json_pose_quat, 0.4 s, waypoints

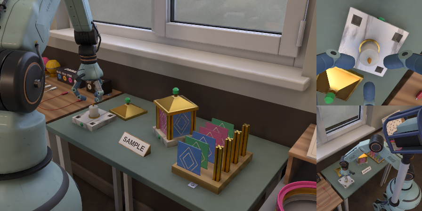R 407 323 96, -1 -1 -100, 12 99 -1, 45, tips 0 -30 132, 26 15 133, -26 15 133. Base. Camera -244 -575 547, 69 60 -41, 65 -76 -1
{"arm": {"position": [0.407, 0.323, 0.096], "rotation": [0.007, -0.061, -0.998, 0.004], "gripper": 0.045, "thumb": [0.000, -0.030, 0.132], "index": [0.026, 0.015, 0.133], "middle": [-0.026, 0.015, 0.133]}, "base": [0.000, 0.000, 0.000]}

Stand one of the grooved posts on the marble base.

{"arm": {"position": [0.404, 0.262, 0.119], "rotation": [0.002, -0.061, -0.998, -0.001], "gripper": 0.032, "thumb": [0.000, -0.025, 0.132], "index": [0.020, 0.012, 0.132], "middle": [-0.022, 0.013, 0.132]}, "base": [0.001, 0.000, 0.000]}
